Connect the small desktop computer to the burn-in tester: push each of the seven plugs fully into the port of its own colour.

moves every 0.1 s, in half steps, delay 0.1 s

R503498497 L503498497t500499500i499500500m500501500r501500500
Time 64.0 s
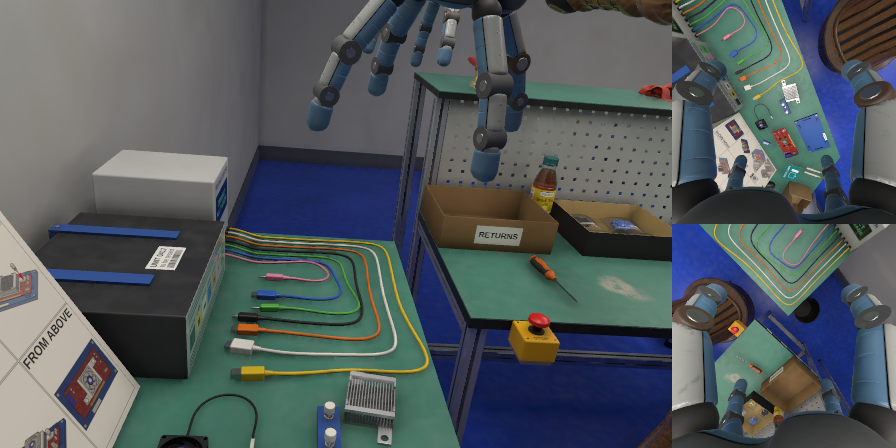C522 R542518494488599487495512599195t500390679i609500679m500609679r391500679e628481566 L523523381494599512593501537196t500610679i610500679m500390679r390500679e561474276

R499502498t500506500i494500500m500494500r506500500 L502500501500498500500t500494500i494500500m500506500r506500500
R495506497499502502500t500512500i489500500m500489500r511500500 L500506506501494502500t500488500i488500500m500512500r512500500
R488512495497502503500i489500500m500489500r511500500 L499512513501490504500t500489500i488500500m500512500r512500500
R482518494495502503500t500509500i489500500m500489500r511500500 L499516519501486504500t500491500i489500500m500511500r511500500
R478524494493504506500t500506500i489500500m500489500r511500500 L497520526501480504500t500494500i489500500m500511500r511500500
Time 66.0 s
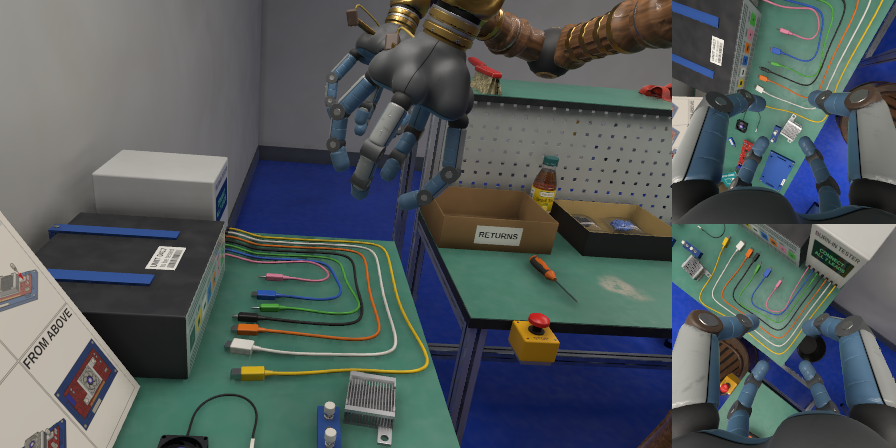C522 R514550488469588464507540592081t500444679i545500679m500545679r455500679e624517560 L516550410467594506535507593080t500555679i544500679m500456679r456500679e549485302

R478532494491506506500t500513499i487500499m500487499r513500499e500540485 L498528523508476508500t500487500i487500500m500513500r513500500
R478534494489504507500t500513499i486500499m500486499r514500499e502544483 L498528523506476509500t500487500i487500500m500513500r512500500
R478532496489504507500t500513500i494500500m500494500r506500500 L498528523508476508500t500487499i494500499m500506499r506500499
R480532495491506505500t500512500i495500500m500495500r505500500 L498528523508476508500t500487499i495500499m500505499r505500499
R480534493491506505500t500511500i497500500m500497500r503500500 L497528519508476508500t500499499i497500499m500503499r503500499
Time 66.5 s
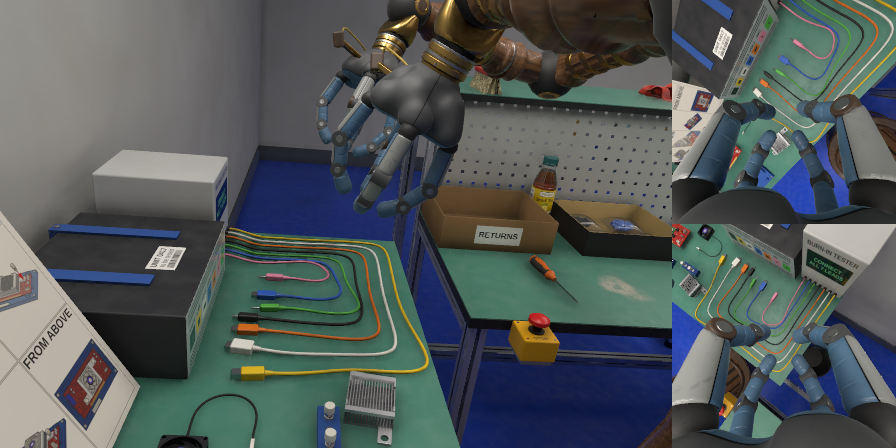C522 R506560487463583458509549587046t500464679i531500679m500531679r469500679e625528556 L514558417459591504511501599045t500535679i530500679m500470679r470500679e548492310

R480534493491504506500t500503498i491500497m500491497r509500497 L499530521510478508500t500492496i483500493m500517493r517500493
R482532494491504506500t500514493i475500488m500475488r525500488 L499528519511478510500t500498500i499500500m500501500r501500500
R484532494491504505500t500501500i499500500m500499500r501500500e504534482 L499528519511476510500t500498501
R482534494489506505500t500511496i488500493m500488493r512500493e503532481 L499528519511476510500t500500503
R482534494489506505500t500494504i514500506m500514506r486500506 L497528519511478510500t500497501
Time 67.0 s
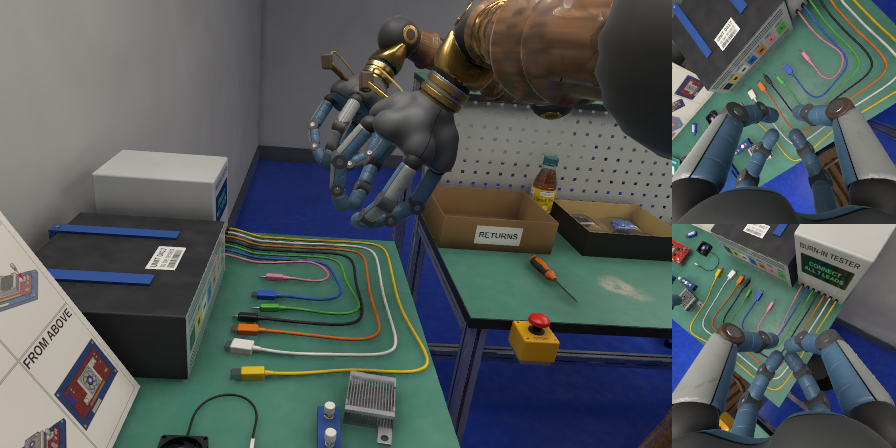C522 R500570485458577451510557581023t500475676i518500675m500518675r482500675e627539550 L513567423451587502488491599038t500531679i526500678m500474678r474500678e547501317

R484534494491504505500t500499501i503500501m500503501r497500501 L499528519511478510500t500491496i486500494m500514494r514500494
R484532494491504505500t500495504i512500506m500512506r488500506 L500530516511478510500t500479488i470500482m500530482r530500482
R484532496491504505500 L500530516511478510500t500500501i502500501m500498501r498500501
R484532496491504505500 L498528517513478509500
R487534497491506505500 L500528516513480509500
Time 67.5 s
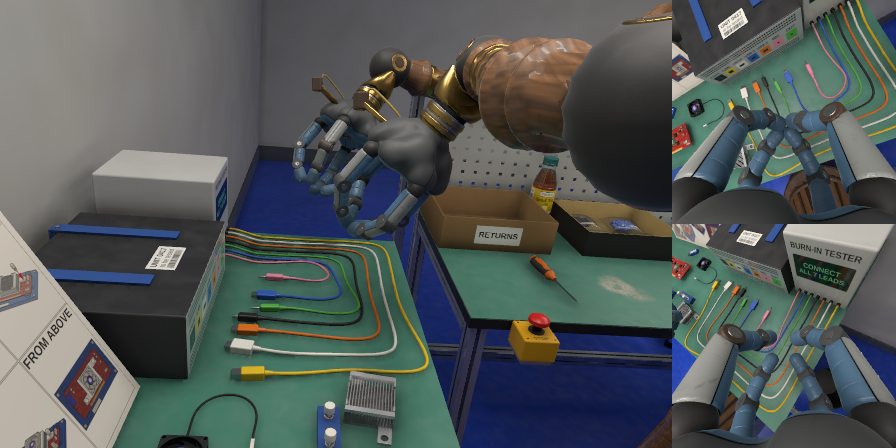C522 R495580484454570446511565575035t500472679i527500679m500527679r473500679e628548544 L511575428444583500469479593024t500523677i519500675m500480675r481500675e549510324

R486534495489506505500e504532476 L500528515513480511500
R486534495489504505500 L500528515513478511500i503500501m500497501r497500501
R486532495491504505500 L500528515515478510500e507526525
R488530495491504505500 L499528513513480509500e500506525
R491530496491504505500 L501526510513482509500e496492524
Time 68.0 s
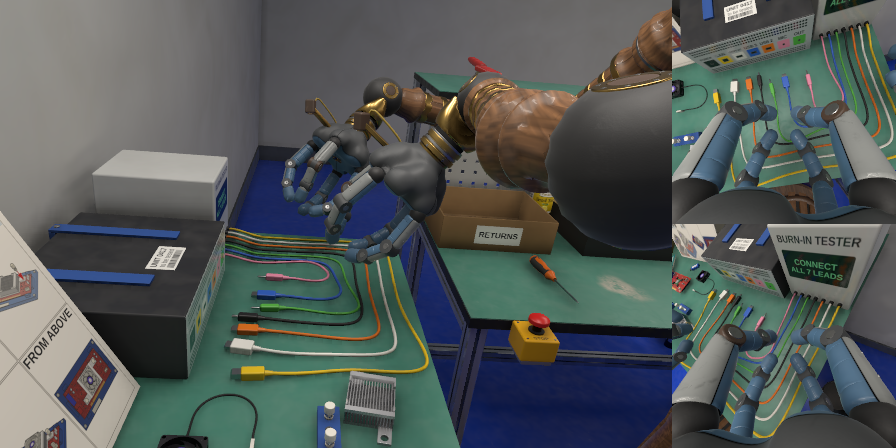C522 R490589483449562441511573568036t500472679i528500679m500527679r473500679e630557537 L510584432437578498453465581035t500527679i527500679m500473679r473500679e550517330

R493526496493502504500 L503522510513484509500e496490524
R493522498493502504500 L500516508510488508500e499494519
R495518497494502502500 L500514506507490504500e500498515
R497514497496502501500 L501512504507492504500e498494515
R497510497 L501508502505494505500e497492513
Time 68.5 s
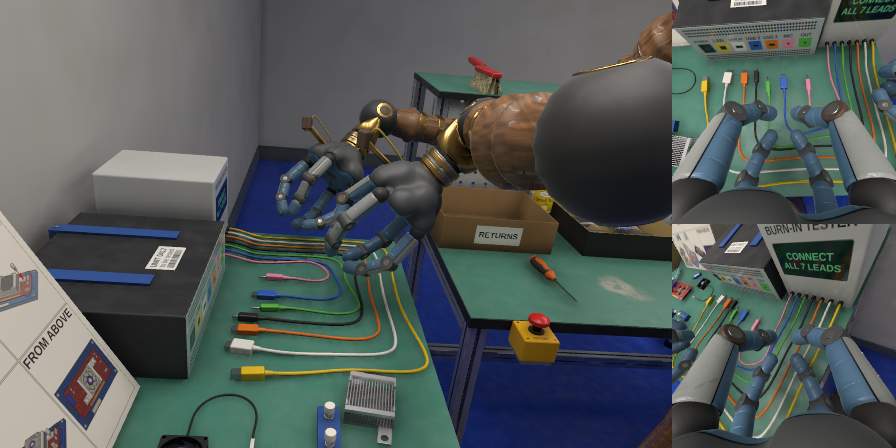C522 R488596482446557438510577562036t500472679i528500679m500527679r473500679e630562532 L510589435433574497446454571036t500527679i528500679m500472679r473500679e549515335

R499506498498502501500 L502504499505494503500e497490513
R501502498 L502504499
R501500498 L502500501
hold
R502498499 L502498499
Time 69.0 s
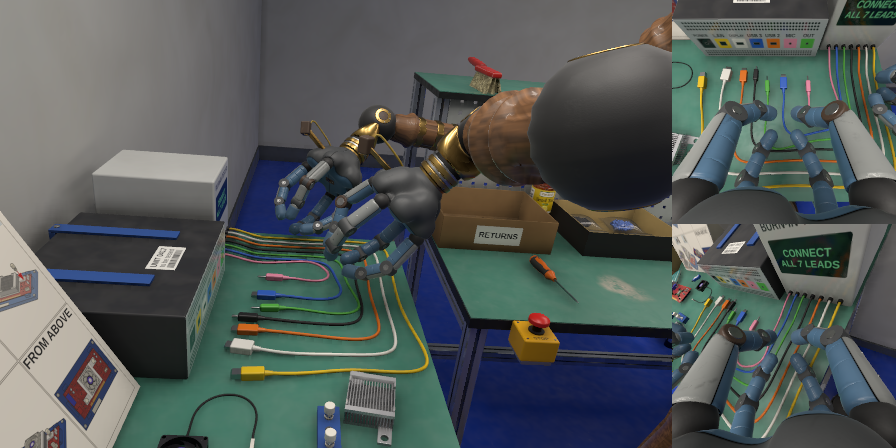C522 R487597482446557438511578562036t500472679i528500679m500527679r473500679e630563531 L509590435432573497445452569036t500527679i528500679m500472679r473500679e549514337

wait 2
R501498498499500502500
hold
R504498499500500500500 L503498497
L505496497
hold
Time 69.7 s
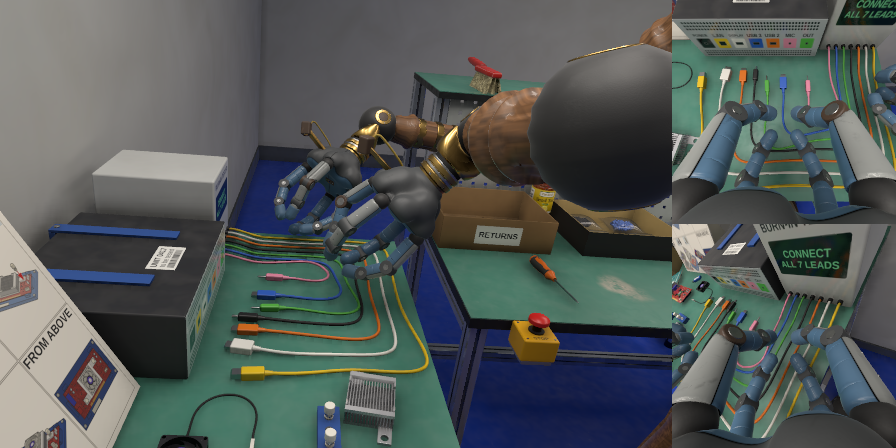C522 R488597482445556438510578561036t500472679i528500679m500527679r473500679e631563531 L510590435432573497445452569036t500527679i528500679m500472679r473500679e549514336

R501496498
hold
hold
L485498512501500498500t500496500i497500500m500503500r503500500
L465498530500500494500t500494500i495500500m500504500r504500500
L445504544499502490500m500505500r505500500
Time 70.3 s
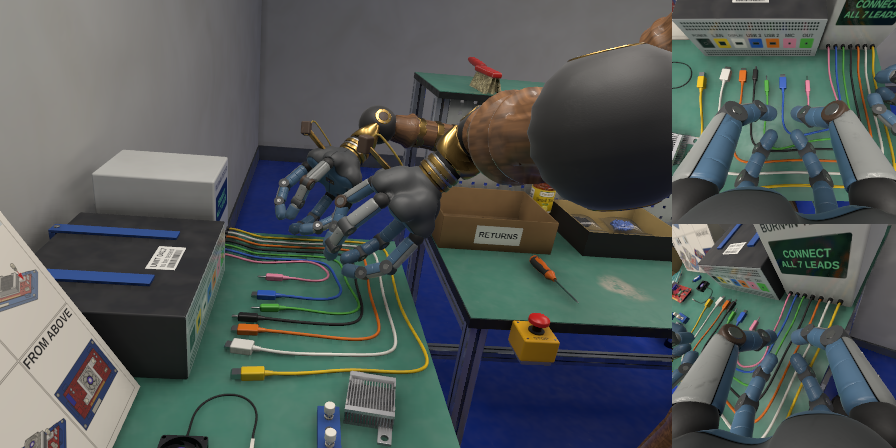C522 R488597482445556438510578561036t500472679i528500679m500527679r473500679e630563531 L507590437433574497444453568033t500526679i527500679m500473679r473500679e549513339

L437514550501504487500t500495500i495500500m500505500r505500500
L449528543502504491500i495500500m500505500r505500500
L470538527503504495500t500496498i496500498m500504498r504500498
L486530510t500486493i481500490m500519490r519500490
L496514501502502499500t500497498i496500498m500504498r504500498
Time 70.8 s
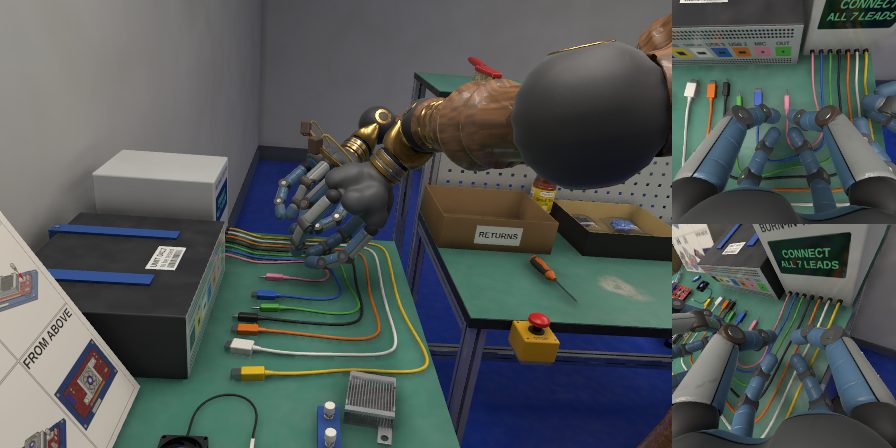C522 R487597482445556438510578561036t500472679i528500679m500527679r473500679e630563531 L494597448440580498442458570018t500518678i519500678m500481678r481500678e550515349

L502506499t500491495i487500493m500513493r513500493
Lt500493496i488500494m500511494r511500494
Li489500494m500511494r511500494
Lt500499500i497500499m500503499r503500499
Lt500507504i508500505m500492505r492500505
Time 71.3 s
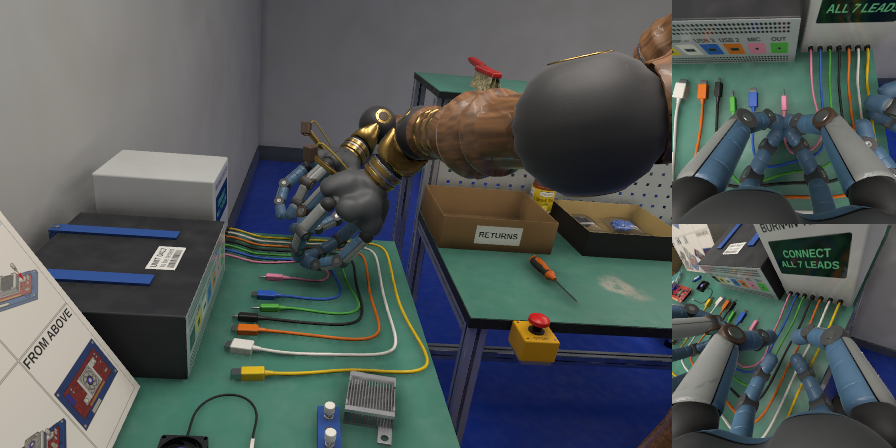C522 R487597482445556438510578561036t500472679i528500679m500527679r473500679e630563531 L494599448440580499442458570003t500512675i511500674m500489674r489500674e551516349

hold
hold
hold
L493500498500498500500t500501500
L483506498
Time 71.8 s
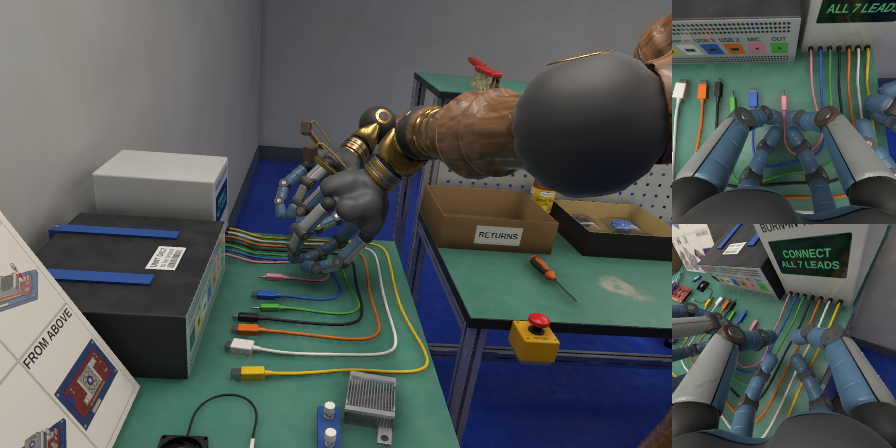C522 R487597482445556438510578561036t500472679i528500679m500527679r473500679e630563531 L493599448440580499442458570017t500518679i518500679m500482679r482500679e551516349

L475512498500498500500
L472516497500498500500
L481516497
L491514498
L498508499
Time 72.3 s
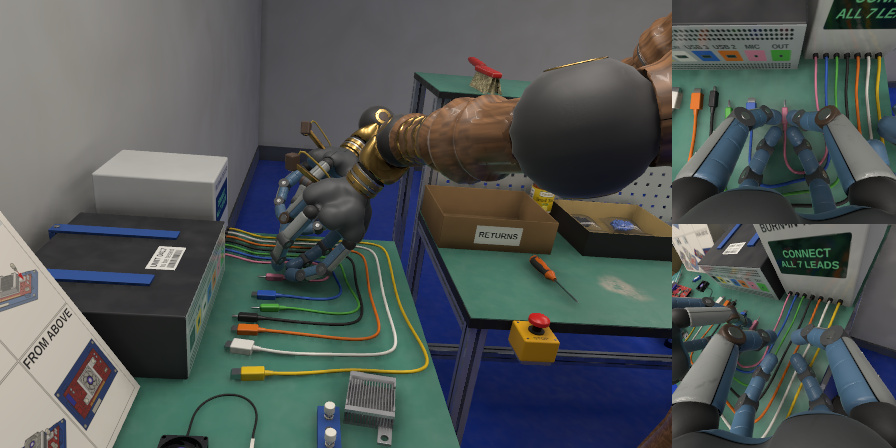C522 R487597482445556438510578561036t500472679i528500679m500527679r473500679e630563531 L487604448440580497441458569018t500519679i518500679m500482679r482500679e552518352

hold
hold
hold
L503500497
L503504497
L502504499
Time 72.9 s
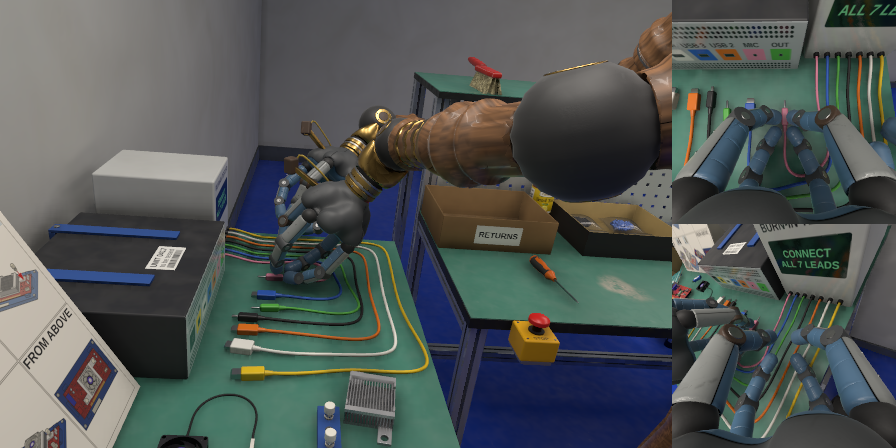C522 R487597482445556438510578561036t500472679i528500679m500527679r473500679e630563531 L487605448440580498441458569018t500519679i518500679m500482679r482500679e552518352

L502504499
L502504499
L501504498
L503502497
L501504498
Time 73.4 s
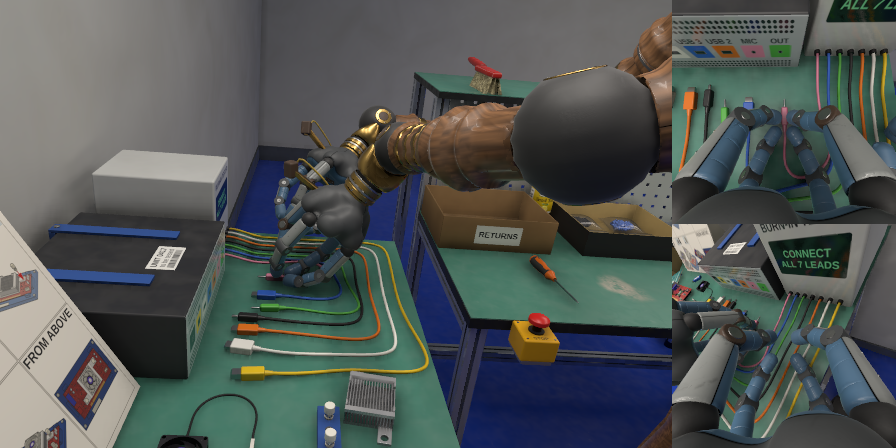C522 R488597482445556438510578561036t500472679i528500679m500527679r473500679e630563531 L487606448440580498441458569017t500519679i518500679m500482678r482501678e552519352

L501506498
L501498498m499498501r498498501
hold
Lm498497501r497497501
Lm498497501
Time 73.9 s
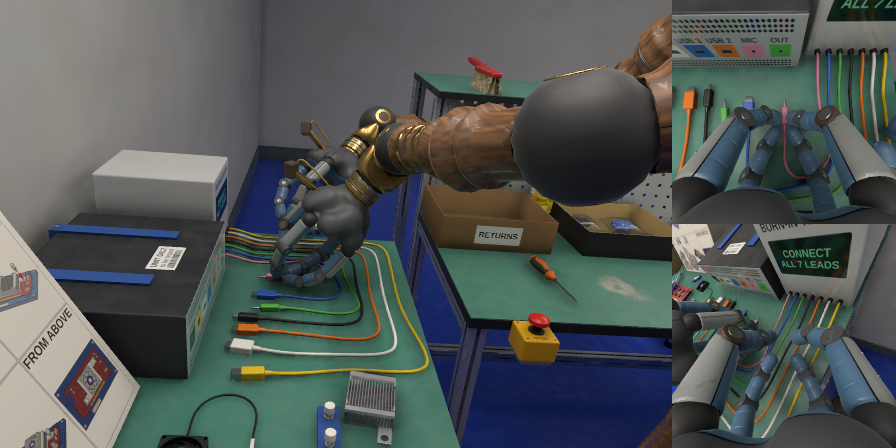C522 R487597482445556438510578561036t500472679i528500679m500527679r473500679e630563531 L487606448440580498441458569017t500519679i518500679m500482678r482500678e552519352

hold
Lm499497502r497498502
hold
L500498500
L500500500501498502500t500498500i497500500m499501501r501499501
L500504500t500495500i495500500m500505500r504500500
L500508500r505501500
L499508498t500499500i498500500m499501500r501500500
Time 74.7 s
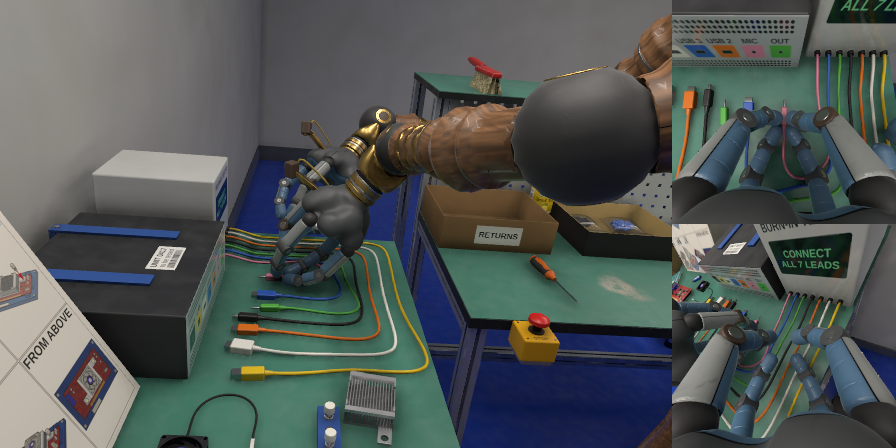C522 R488597482445556438510578561036t500472679i528500679m500527679r473500679e630563531 L487606448440580497441457568010t500515679i515500679m501486678r486501678e552519353

Lt500497498i494500497m499504498r504499498
Lm498504498
Lt500497499
hold
Lr503498499
hold
L499500498
L499498498
L499496498
hold
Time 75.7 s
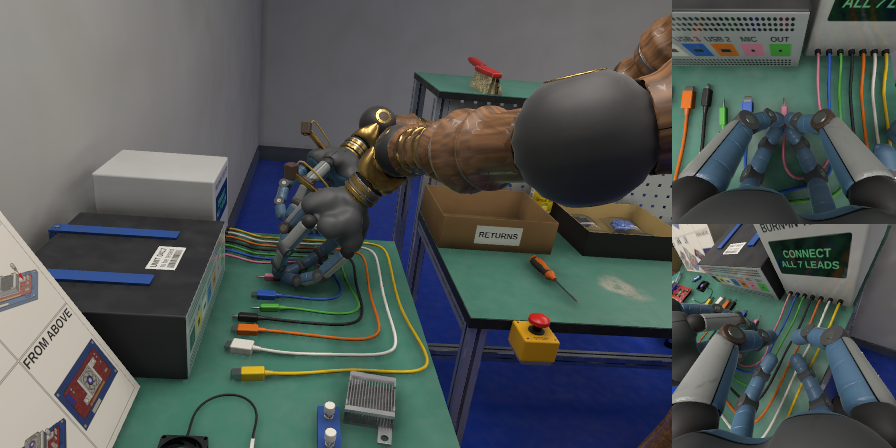C522 R487597482445556438510578561036t500472679i528500679m500527679r473500679e630563531 L486607448440580497441457568007t500513678i512501678m502487678r487501678e552519353

L502496499
L504494499
hold
L501494498
L501492498
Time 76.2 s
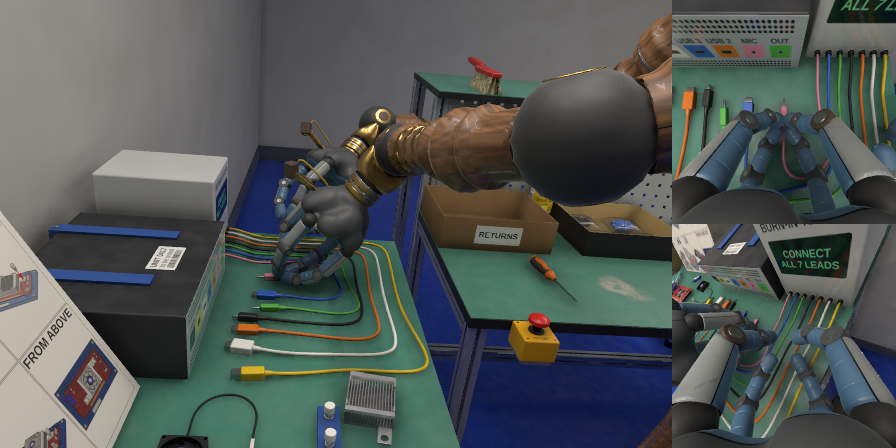C522 R487597482445556438510578561036t500472679i528500679m500527679r473500679e630563531 L486606448439580497441457568007t500513678i512501678m501487678r487501678e552519353

L502490499
L504490499
L504488499
L503488497
L503490497
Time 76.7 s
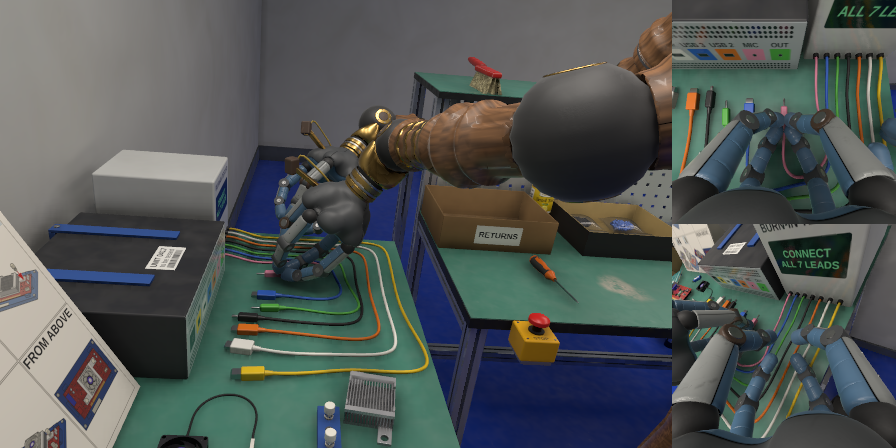C522 R487597482445556438510578561036t500472679i528500679m500527679r473500679e630563531 L487604448439579497441457568007t500513678i512501678m501487678r487501678e552518352

hold
L504496499
hold
hold
hold
L500492494
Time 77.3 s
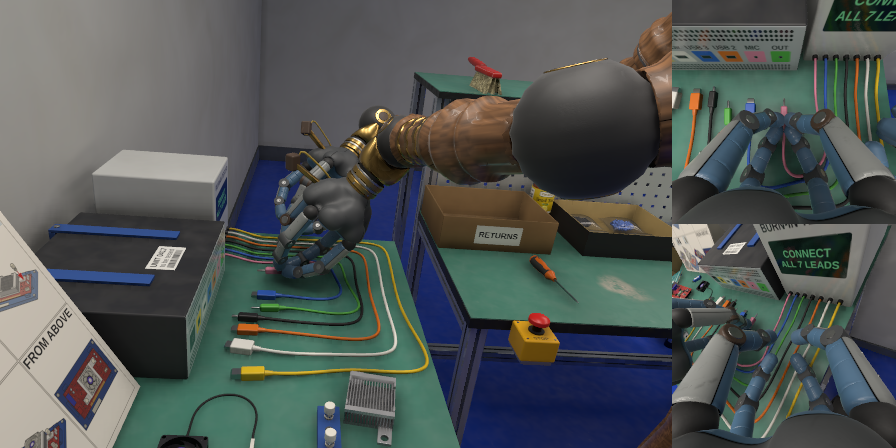C522 R487597482445556438510578561036t500472679i528500679m500527679r473500679e630563531 L487603448439580497441457568007t500513678i512501678m501487678r487501678e552517352

L496484486501502502500
L488480472501502504500
L479480460502502506500
L470482458500502506500
L465484464499502504500
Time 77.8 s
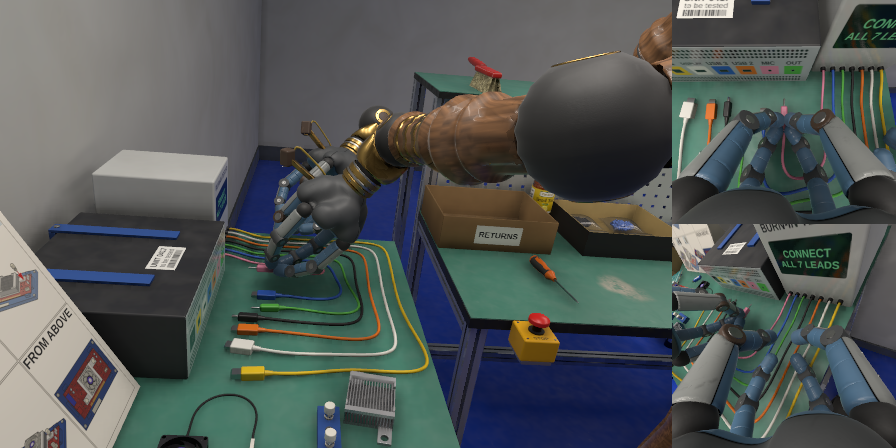C522 R487597482445556438510578561036t500472679i528500679m500527679r473500679e630563531 L482598441436577499444455569007t500513678i512501678m501487678r487501678e550515344

L467490476501502502500
L472494487
L479496491
L488496495
L495498497
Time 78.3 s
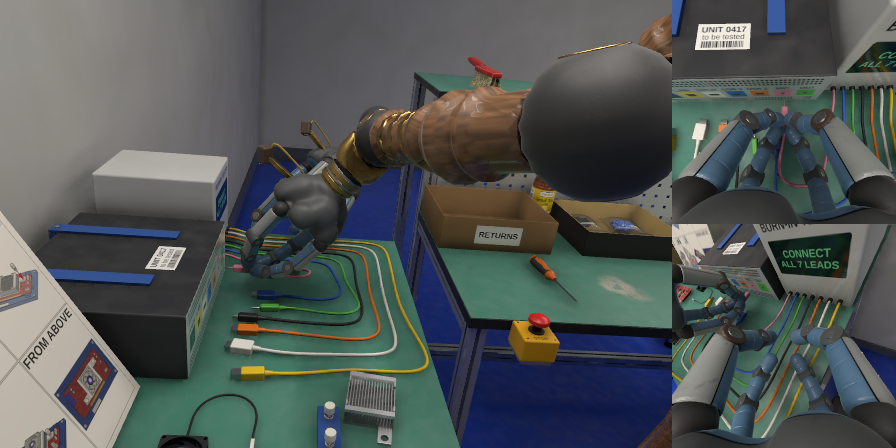C522 R487597482445556438510578561036t500472679i528500679m500527679r473500679e630563531 L475597437436577499445455570007t500513678i512501678m501487678r487501678e549514341

hold
hold
hold
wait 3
L502496499500494500500
L500496500500488500500
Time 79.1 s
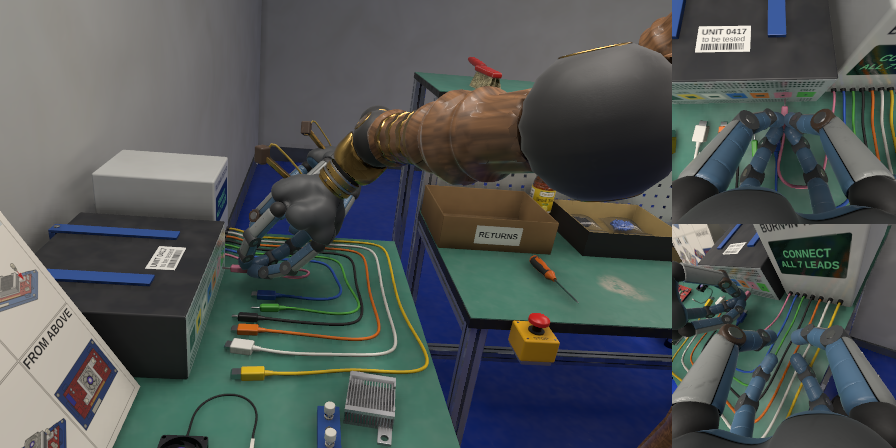C522 R487597482445556438510578561036t500472679i528500679m500527679r473500679e630563531 L474597437436577498443454569007t500513678i512501678m501487678r487501678e549514342

L500496500
L499498498501496502500
L499498496
L499498498500500500500
L498496499
